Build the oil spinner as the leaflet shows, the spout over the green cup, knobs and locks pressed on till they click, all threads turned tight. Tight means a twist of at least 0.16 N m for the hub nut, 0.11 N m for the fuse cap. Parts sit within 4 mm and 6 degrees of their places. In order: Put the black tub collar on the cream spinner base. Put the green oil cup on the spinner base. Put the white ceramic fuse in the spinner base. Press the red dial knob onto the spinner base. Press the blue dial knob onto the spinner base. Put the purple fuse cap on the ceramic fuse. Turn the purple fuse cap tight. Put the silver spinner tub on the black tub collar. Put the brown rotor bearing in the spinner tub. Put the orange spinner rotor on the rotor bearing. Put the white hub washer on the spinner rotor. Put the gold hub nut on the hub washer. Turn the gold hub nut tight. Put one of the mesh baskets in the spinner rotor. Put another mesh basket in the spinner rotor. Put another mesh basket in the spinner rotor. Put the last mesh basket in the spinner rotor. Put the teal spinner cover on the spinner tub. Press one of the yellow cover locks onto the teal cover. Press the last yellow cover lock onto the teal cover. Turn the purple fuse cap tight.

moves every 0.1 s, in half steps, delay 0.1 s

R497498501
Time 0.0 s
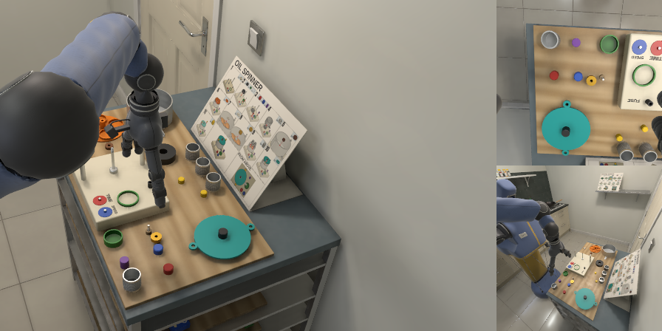C542 R463716472500600500453500588152t500408677i515590678m485590678e449603365

R496494501
R496486501e503494499
R496476501e504482499
R497466501e504472501
R497458501e502466501
R497450501e501462498
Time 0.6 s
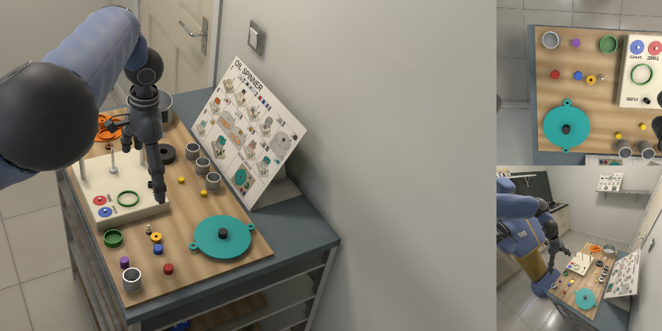C542 R463711472500600500453500588152t500408677i515590678m485590678e449598365

R496446501e501458498
R496450501e503460499
R497454501e504462501
R497456501e504462501
R497456501e502460501
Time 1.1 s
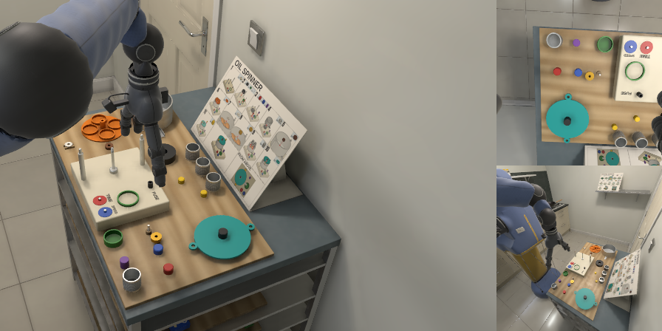C542 R463699472500600500453500588152t500408677i515590678m485590678e449587365

R496454501e503462499
R496456501e504464499
R496456501e504462499
R497454501e504460501
R497454503e502460501
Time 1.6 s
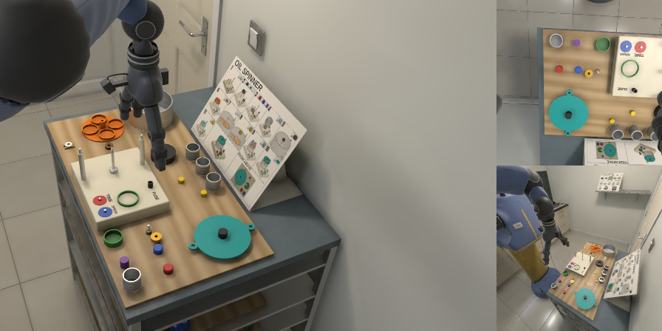C542 R463687472500600500453500588152t500408677i515590678m485590678e449575365

R495456503e502464501
R496460501e504466499
R496456501e504464499
R497456501e504462499
R497454501e503462499
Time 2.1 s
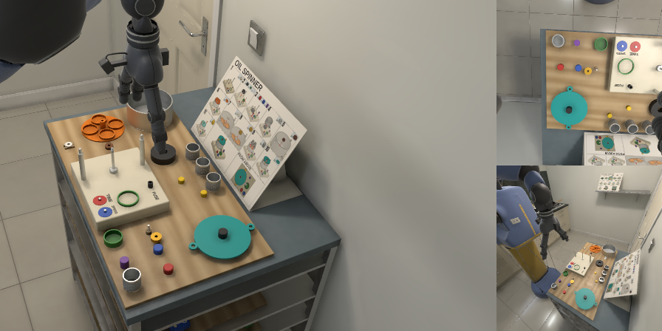C542 R463676472500600500453500588152t500408677i515590678m485590678e449564365

R496458501e503464499
R496460501e504464499
R496456501e504462499
R497456501e504462499
R496462501e506464500
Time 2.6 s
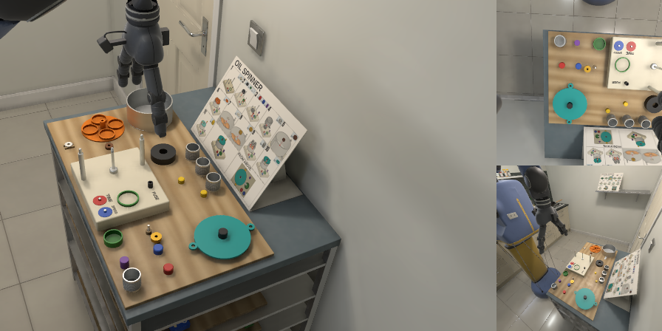C542 R463665472500600500453500588152t500408677i515590678m485590678e449553365

R496474501e506474500
R495484503e506488500
hold
hold
hold
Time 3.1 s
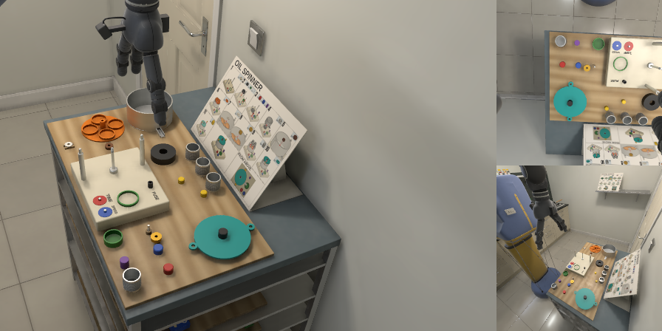C542 R463660472500600500453500588152t500408677i515590678m485590678e449546365

hold
R496496501
B500504499
B500511496
B500519492
B499526489
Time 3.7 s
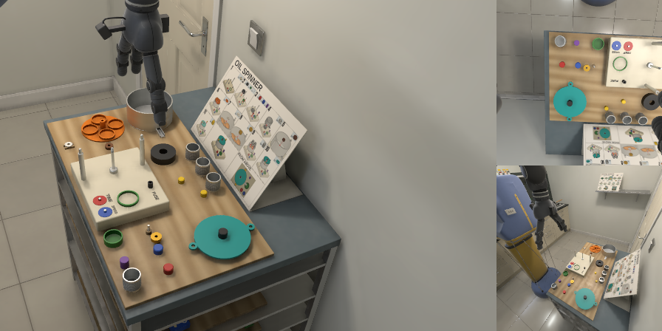C542 R463660472500600501454500589152t500408677i515590678m485590678e448546366

B499534487
R495496503 B500542484
B500549481
B500555479
B500560477
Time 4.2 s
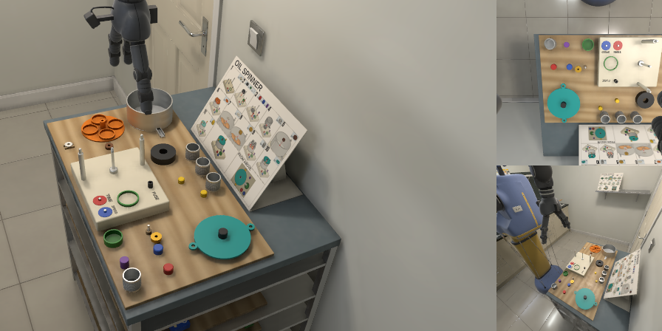C542 R456659481500600500458500591152t500408677i515590678m485590678e436546376

B500564475
B499568474
B499570473
B500571473
B500572473
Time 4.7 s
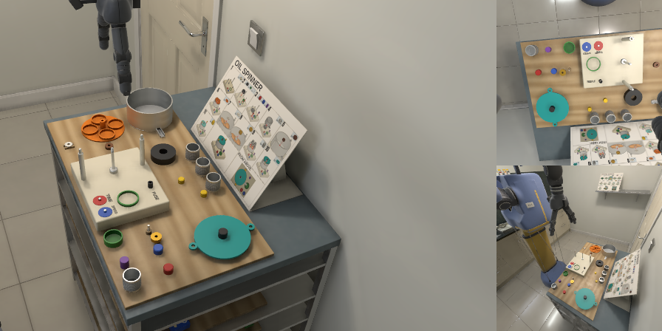C542 R445659497500600500467500594152t500408677i515590678m485590678e415546394

B500572472
B500570473
B500567474
B500564475
B500560477
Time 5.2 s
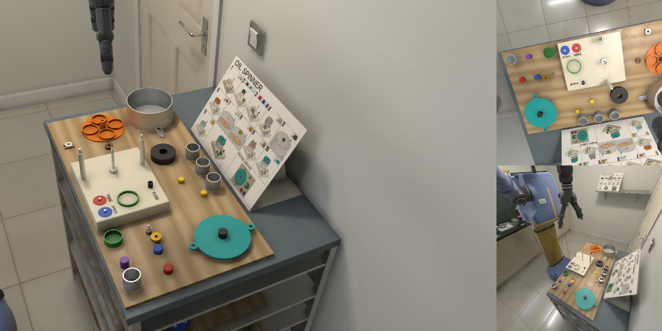C542 R435659516500600500477500597152t500408677i515590678m485590678e395547416

B500554479
B500549481
B500542484
B499535487
B499527490
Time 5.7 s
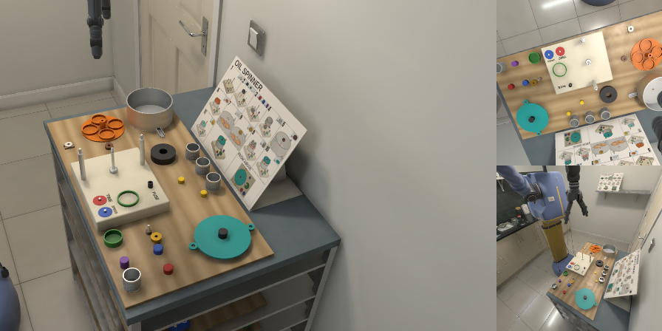C542 R429659530500600500484500599152t500408677i515590678m485590678e381547433

B500518493
B500510496
hold
hold
hold
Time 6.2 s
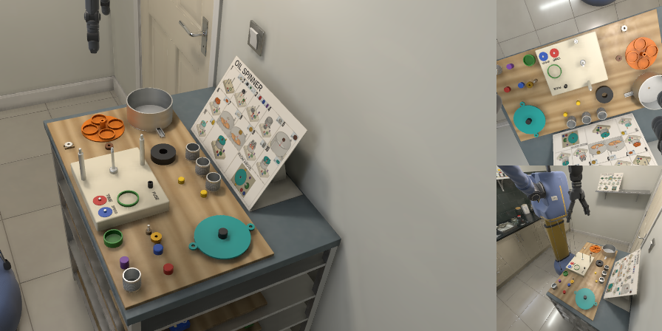C542 R427660534500600500487500599152t500408677i515590678m485590678e377547438

hold
hold
R497502508t500507500i500493500m500493500
R502510507t500512500i500488500m500488500
R509530511t500511500i500489500m500489500
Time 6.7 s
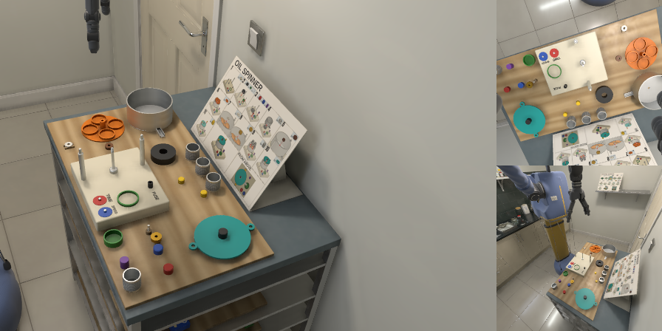C542 R427660535500600500486500599152t500410677i515588679m485588679e378547439

R516550520t500509499i500490499m500490499
R524574529t500507499i500489499m500489499e546540532
R530592537t500506500i500489500m500489500e554548539
R533602541t500506500i500488500m500488500e559558543
R533606541t500507500i500488500m500488500e559564545
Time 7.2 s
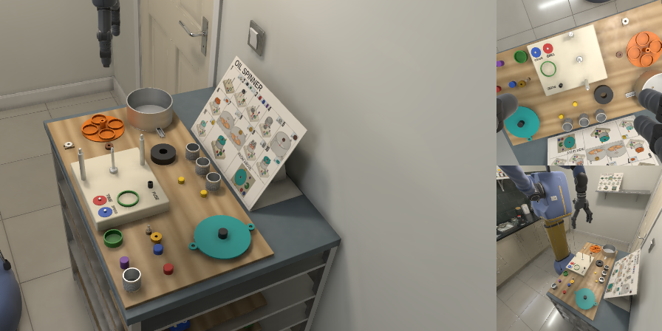C542 R433676540500600500487500599120t500426677i515568678m485568678e387554447

R533608541t500508500i500495500m500495500e556568546
R531608540t500508500i500496500m500496500e554572548
R533608541t500509500e553574549
R533608539t500501500i500495500m500495500e550576553
R535608541t500516500i500483499m500483499e546578551
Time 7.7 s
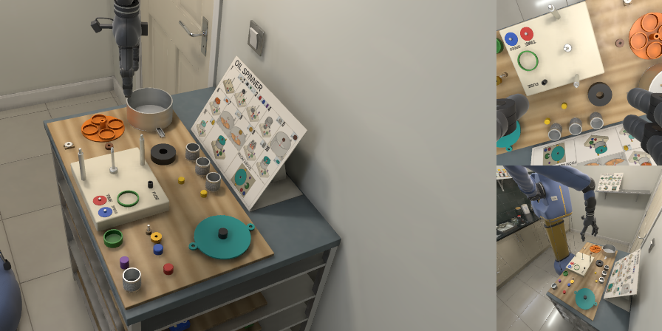C542 R443705551499600500487500599098t500438677i515558678m485558678e402571461

R535608541t500503500i500499500m500499500e543582554
R535608541i500504500m500504500e540582558
R533608539e536584556
R533608539i500504500m500504500e532588555
R534604537e528594554
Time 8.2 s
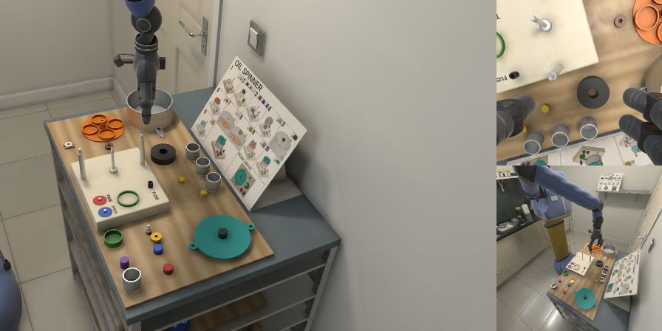C542 R453735561499600500487500599090t500443677i515555678m485555678e413592477

R530596535501500498500e526608536
R525586532e521602532
R520570523
R513552517
R507534511
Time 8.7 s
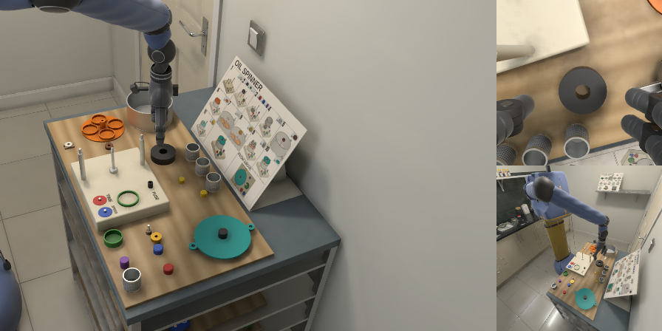C542 R461760570499600500486500599092t500442677i515556678m485556678e418614488

R502520507e504538508
R501508504e503530499
hold
hold
hold
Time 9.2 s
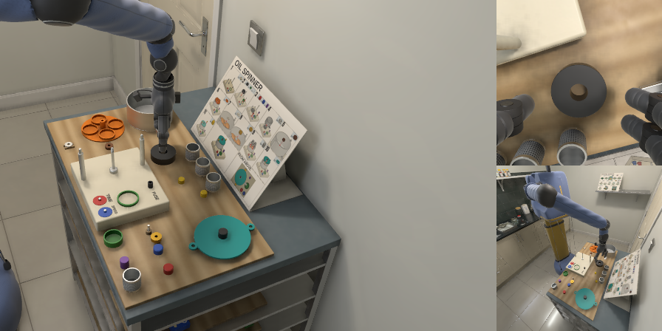C542 R462766571500600500486500599092t500442677i515556678m485556678e419621489

hold
hold
R497494503
hold
hold
hold
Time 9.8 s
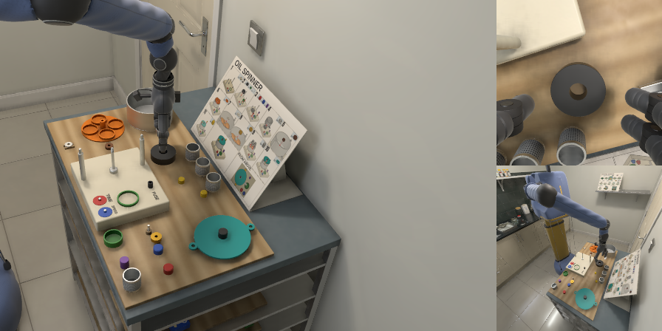C542 R462765571500600500486500599092t500442677i515556678m485556678e419621489

R498506499
R501518498
R501538498
R499552502
R495556503e502542518
R497550501
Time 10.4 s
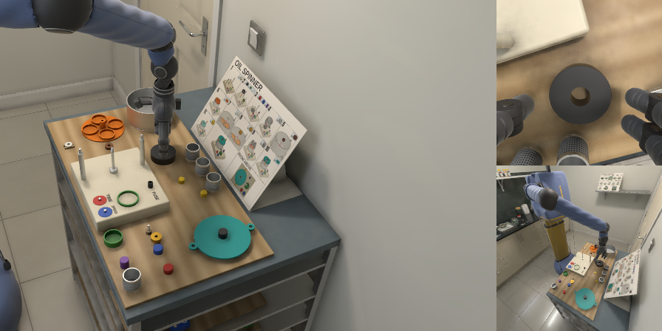C542 R463773571500600500487500599092t500442677i515556678m485556678e419627490

R497534501
R496520501
R497504501501498498500
R497500501
hold
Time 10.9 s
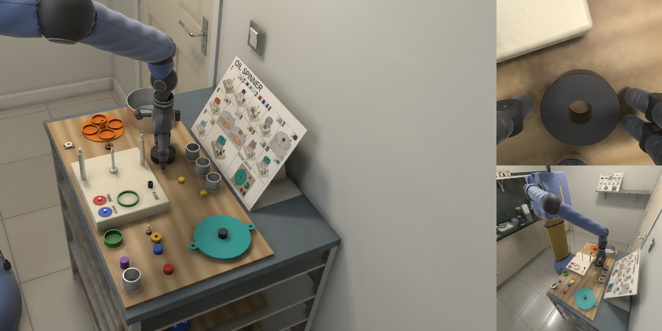C542 R462782571500600500486500599092t500442677i515556678m485556678e420632492

hold
Rt500505500i500495500m500495500
hold
Rt500505500i500495500m500495500
Rt500505500i500495500m500495500
Rt500505500i500495500m500495500
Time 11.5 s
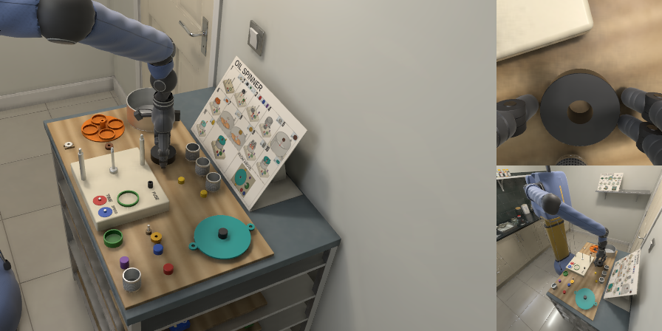C542 R462782571500600500486500599083t500447677i515552678m485552678e420632492

Rt500505500i500495500m500495500
Rt500505500i500495500m500495500
Rt500505500i500495500m500495500
Rt500500499i500495500m500495500
Rt500503500i500498500m500498500
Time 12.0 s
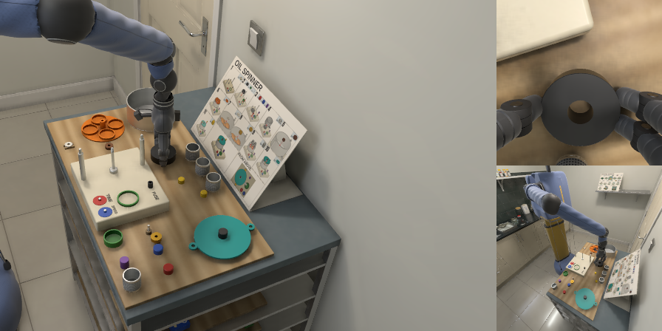C542 R462782571500600500486500599070t500453677i515545678m485546678e420632492

Rt500508499i500495499m500495499
Rt500514498i500493499m500493499
R497490501i500492499m500492499
R497480501t500514498i500490499m500490499
R497458501t500513498
R497434501
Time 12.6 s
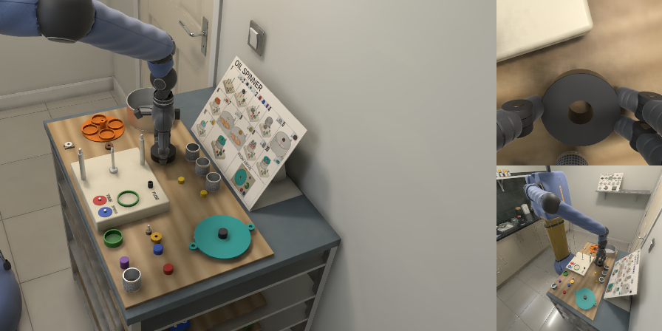C542 R462780571500600500486500599068t500454676i515544678m485545678e420631491

R499410504e497446495
R497392501e495428496
R494382498
R486390491
R473408478
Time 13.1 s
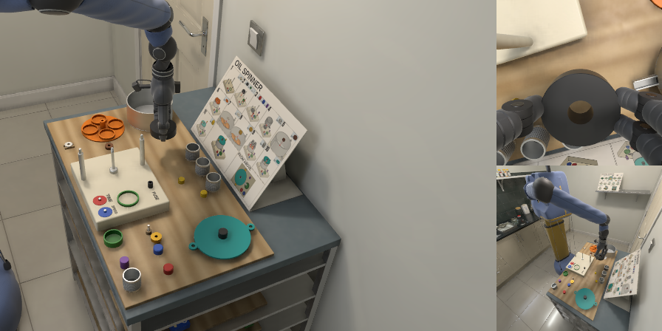C542 R462754570501600500486500599068t500454676i515544678m485545678e418614486

R461424464
R447444451e486460441
R429464434e484468429
R419482426e481478418
R416500423
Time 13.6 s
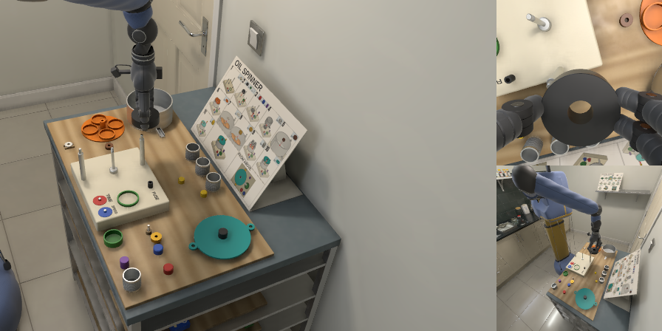C542 R448739557501600500486500599068t500454676i515544678m485545678e414601470

R423520428
R434540438
R451558456e499538466
R465574471e505546485
R480572485e508552494
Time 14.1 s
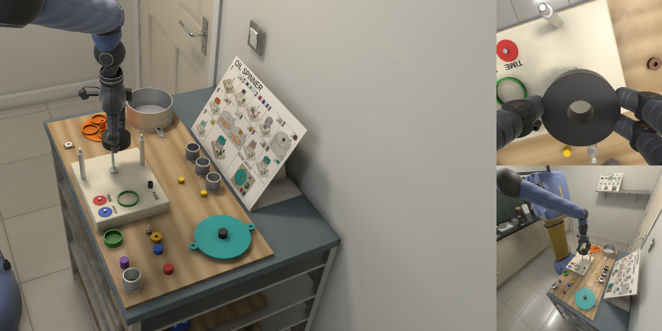C542 R432749541501600500486500599068t500454676i515544678m485545678e411604452

R488564492e508546501
R494546498e507538504
R496530501e504540495
R497514501e501534490
Re500518494
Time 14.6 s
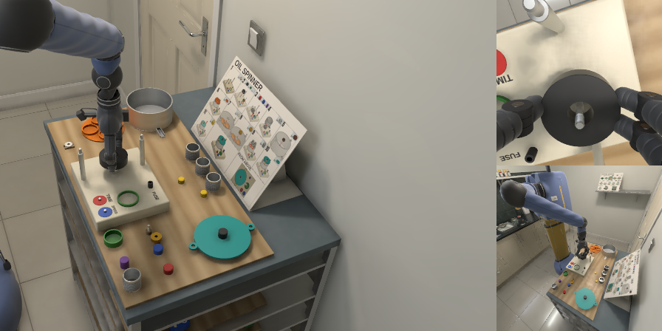C542 R430763539500600500486500599067t500455676i515544678m485545678e413614451

hold
hold
hold
hold
R496500501501500496500
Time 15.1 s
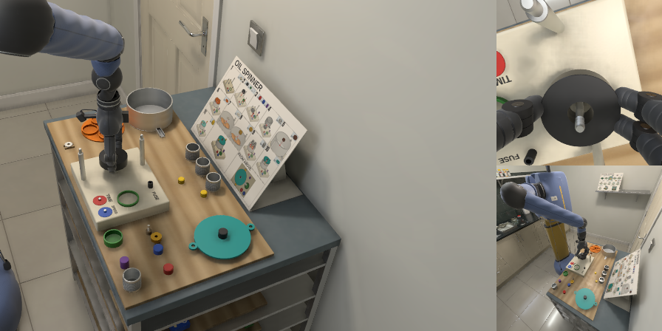C542 R430763539500600500486500599067t500455676i515544678m485545678e413616451

R494504500502500494500
R494514500e498536480
R496524501501500498500e499558478
R498528499e499554485
R497526501e500532494
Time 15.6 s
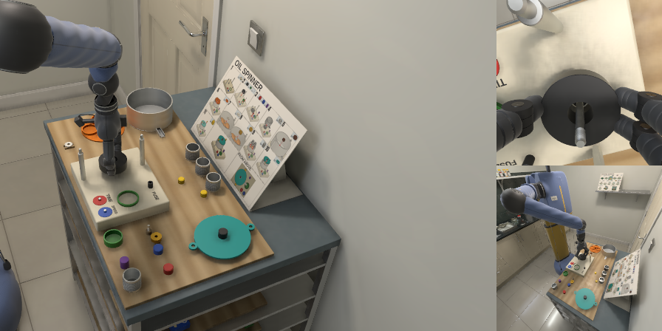C542 R429767539503600501486499599067t500455676i515544678m485545678e412622448

R497520503
R497514503
R497508501
hold
hold
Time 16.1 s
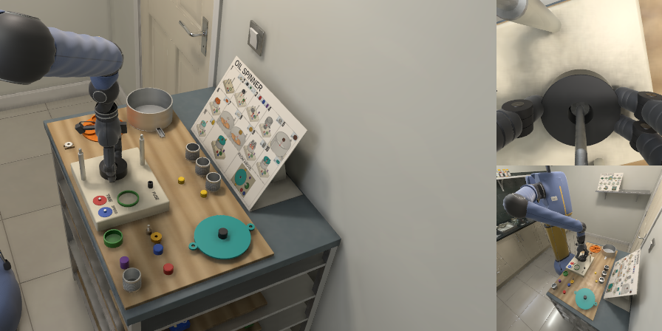C542 R430772539503600501486499599067t500455676i515544678m485545678e413628448

hold
Rt500509499i500493499m500492499
Rt500503500i500498500m500497500
Rt500499500i500501500m500501500
Rt500498500i500502500m500502500
Rt500497500i500503500m500503500
Rt500496500i500504500m500504500
Rt500493500i500508500m500507500
Ri500506500
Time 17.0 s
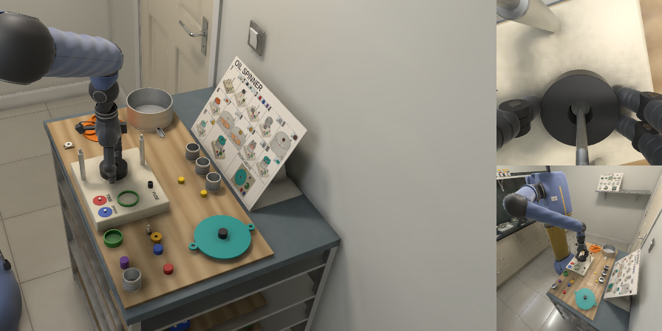C542 R430772538503600501486499599075t500451677i515547678m485548678e413627448

hold
Rt500499500m500501500
R497496503
R497486503
R497476501
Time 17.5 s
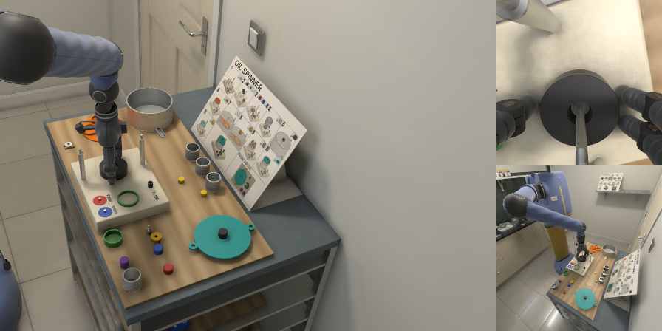C542 R430772539503600501486499599085t500445677i515553678m485553678e413627448

R497472501
R497472501
R497482503
hold
hold
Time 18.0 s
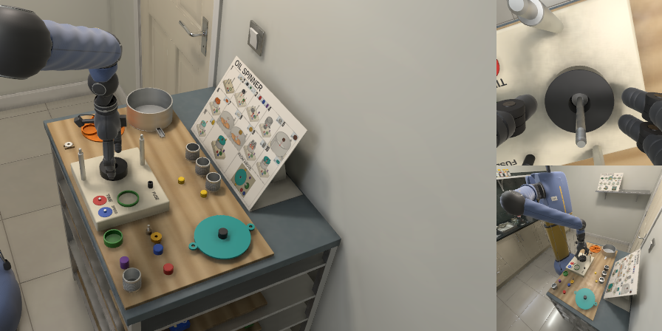C542 R430766539503600501486499599085t500445677i515553678m485553678e412624446

hold
R497486501500502500500t500509500i500492500m500492500
R497472501500506500500t500512500i500488500m500488500e497484495
R497450501500516500500t500511500i500489500m500488500e496472494
R498432499500526500500t500503500i500497500m500497500e492466487
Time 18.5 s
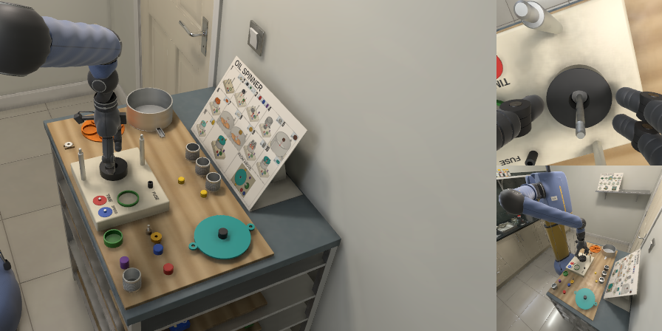C542 R430763539503600501489499599068t500454677i515544678m485545678e412622446

R499426489499532502500t500502500i500497500m500497500
R504428476499538502500t500504499i500497499m500497499
R506452458497538501500t500509499i500493499m500493499
R510474440497538501500t500503500i500498500m500498500e477492448
R512502422499538502500t500498501i500501501m500501501e472508438
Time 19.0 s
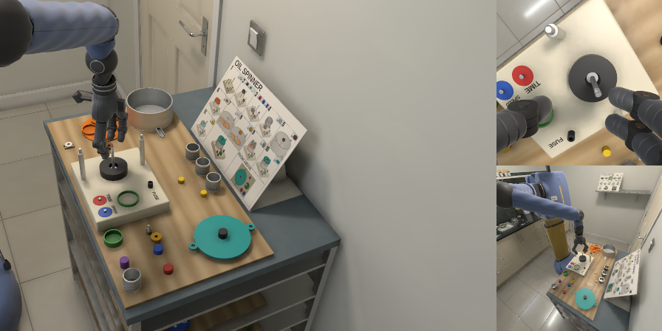C542 R431747531503600500521499598053t500462676i515538677m485538677e408614438

R512524407499538502500e467524423
R513542399499538502500e463536420
R515550399500538500500t500499500i500501500m500501500e464538431
R517554400498540499500e465540435
R513552403498538499500e464538437
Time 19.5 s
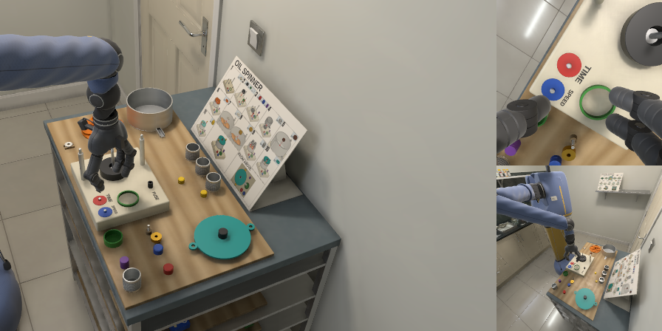C542 R436757506501600500554500584059t500459677i515540678m485540678e399619419

R513548411500538500500e464538444
R511544423500538500500e469534454
R508538439500532500500e474534464
R506526458500524500500e483518475
R499524472498516499500
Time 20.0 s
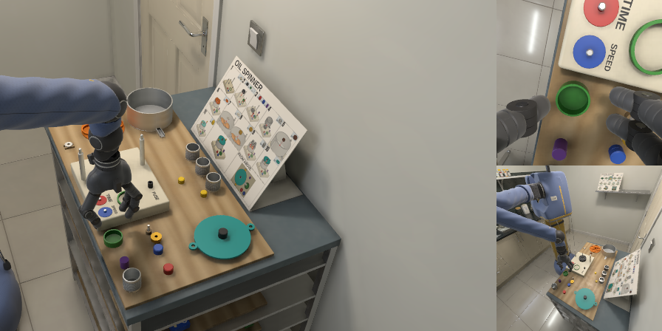C542 R439769485500600500579500562059t500459677i515540678m485540678e391628406

R503512486
hold
hold
hold
hold
R497508501
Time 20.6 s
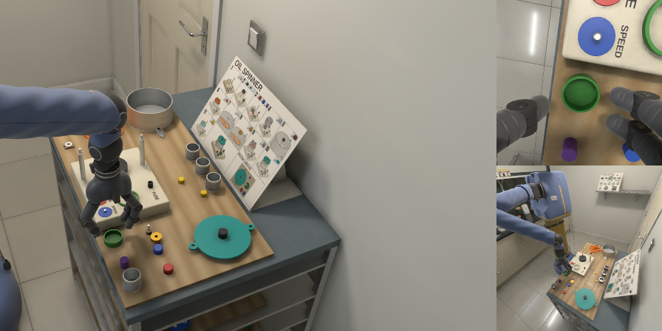C542 R440772481500600499582500558059t500459677i515540678m485540678e389630404

R497520501
R497532503
R497538503
R497532503
R497518503
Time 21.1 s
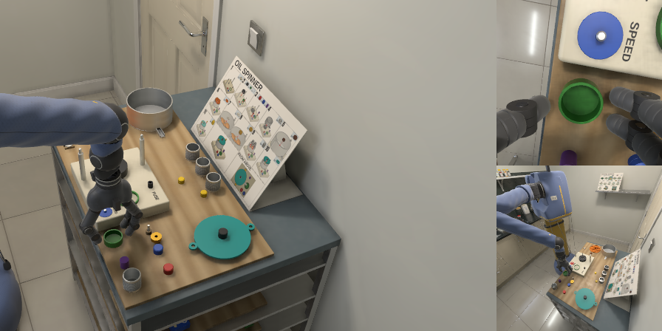C542 R440780481500600499582500558059t500459677i515540678m485540678e390634405

R497504501
R497500501
hold
hold
Rt500505500i500495500m500495500
R497496501
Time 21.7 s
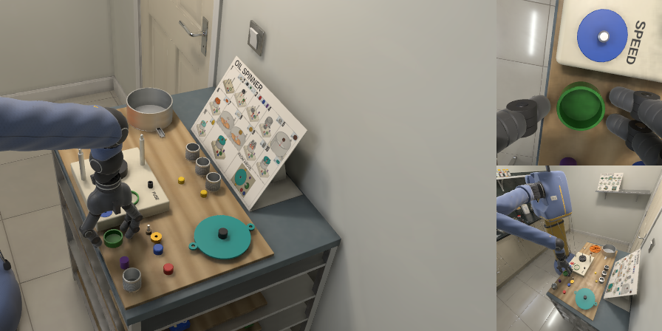C542 R440782482500600499582500558059t500459677i515540678m485540678e391636406

Rt500506500i500494500m500494500
Rt500506500i500494500m500494500
Rt500506500i500494500m500494500
Rt500506500i500494500m500494500
Rt500502499i500498499m500498499
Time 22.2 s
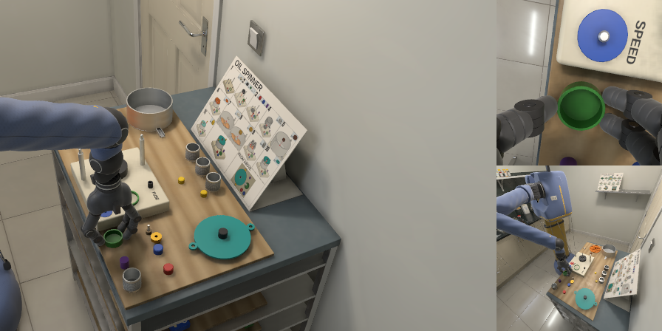C542 R440782482500600499582500558043t500467677i515532679m485532679e391636406

Rt500505499i500497499m500497499
Rt500508497i500495498m500494498
Rt500509497i500494498
Rt500509497i500493498m500493498
R497488501
R499474504t500508498e499486497
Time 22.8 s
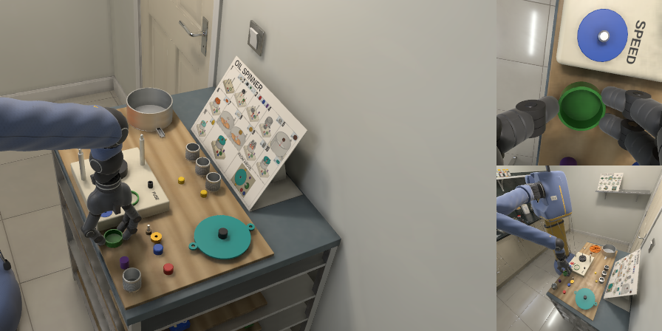C542 R440782482500600499582500558041t500468676i515531678m485532678e391636406

R499456508e501476498
R499442515e499472497
R503438528e506474508
R505448542e516482522
R510460565e532486544
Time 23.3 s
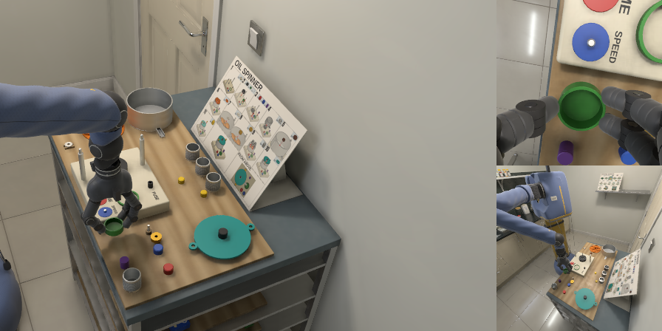C542 R440771484501600500582500558041t500468676i515531678m485531678e391630405

R511474580e538496555
R513486587e542502563
R509500579e540510564
R510500565
R507506549
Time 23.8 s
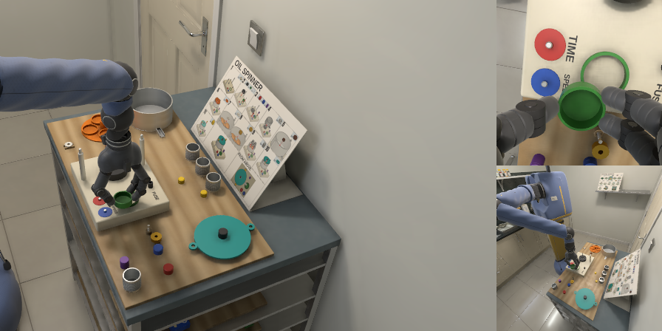C542 R443765504500600499582500558041t500468676i515531678m485531678e400627420

R502504530
R501506517
hold
R497500503
hold
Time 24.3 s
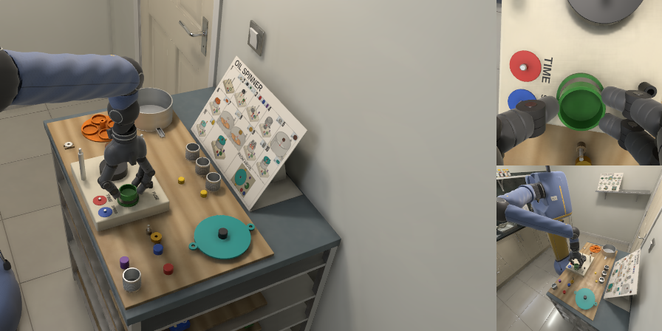C542 R445768511500600499582500558041t500468676i515531678m485531678e404630426

hold
R497500501
R497504501499500497500
R497510501
R497512503
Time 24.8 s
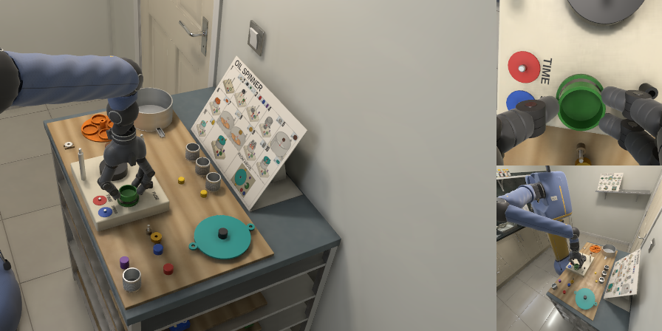C542 R445769511501600499582500558041t500468676i515531678m485531678e404630426

R497512503
R497510501
hold
hold
Rt500506499i500495500m500495499
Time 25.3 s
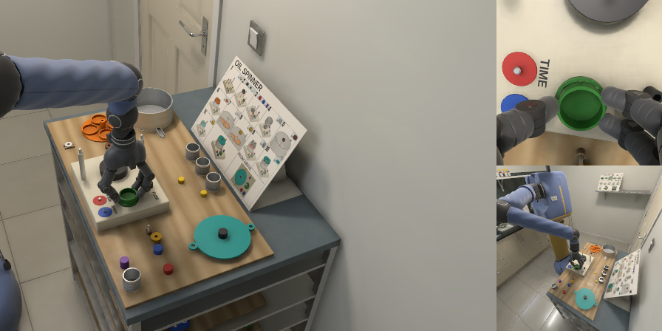C542 R445771511501600499582499558041t500468676i515531677m485531678e404632427

R497500501t500502500i500498500m500498500
Rt500499500i500501500m500501500
Rt500498500i500502500m500502500
Rt500497499i500504500m500504500
Rt500497500i500505501m500504500
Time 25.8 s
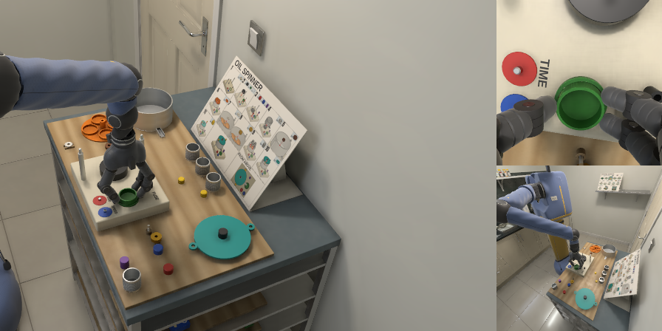C542 R445772511502600499582499558044t500465677i515531677m485533678e404632426

Ri500506501
R497498503t500498500i500503500m500502500
R497496503
R497488503
R497480501
